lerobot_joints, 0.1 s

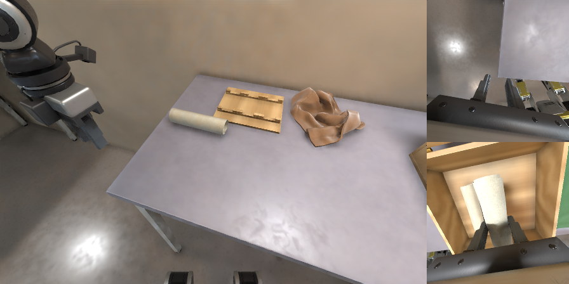R joints 83 107 -68 77 89 -106 -14, 216 -667 163, 0 1 -100, -26 -96 -1, 43. L joints 101 64 -90 122 99 -96 32, 361 245 133, 0 0 -100, -45 -89 0, 33. Torso joints 377. Base. Head 0 49. Camera 118 -1 397, 66 0 -75, 0 -100 0
{"right_j1.pos": 83.3, "right_j2.pos": 106.5, "right_j3.pos": -68.1, "right_j4.pos": 76.7, "right_j5.pos": 88.6, "right_j6.pos": -105.6, "right_j7.pos": -14.4, "right_grip.pos": 39, "left_j1.pos": 100.8, "left_j2.pos": 63.7, "left_j3.pos": -89.8, "left_j4.pos": 122.3, "left_j5.pos": 99.4, "left_j6.pos": -95.9, "left_j7.pos": 32.3, "left_grip.pos": 30, "t1.pos": 377.1, "forward.pos": 0.0, "left.pos": 0.0, "turn_left.pos": 0.0, "pan.pos": -0.1, "tilt.pos": 48.7}

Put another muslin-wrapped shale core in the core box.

{"right_j1.pos": 82.6, "right_j2.pos": 107.3, "right_j3.pos": -71.5, "right_j4.pos": 75.9, "right_j5.pos": 89.2, "right_j6.pos": -101.5, "right_j7.pos": -14.5, "right_grip.pos": 32, "left_j1.pos": 100.8, "left_j2.pos": 63.8, "left_j3.pos": -89.8, "left_j4.pos": 122.4, "left_j5.pos": 99.4, "left_j6.pos": -95.8, "left_j7.pos": 32.3, "left_grip.pos": 30, "t1.pos": 377.3, "forward.pos": 0.0, "left.pos": 0.0, "turn_left.pos": 0.0, "pan.pos": -0.1, "tilt.pos": 48.7}
